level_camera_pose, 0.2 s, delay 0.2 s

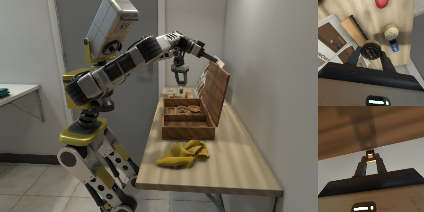R 264 165 1100, 89 46 -3, 3 0 100, 26. L 149 364 1477, 17 97 19, -75 0 66, 56. Base. Camera 1311, 0 34 94, 100 1 0
R566541525589546497503500600026 L537591619517597519425500566056 B500500500

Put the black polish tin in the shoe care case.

R562538525589546497503500600052 L542591600517597519425500567047
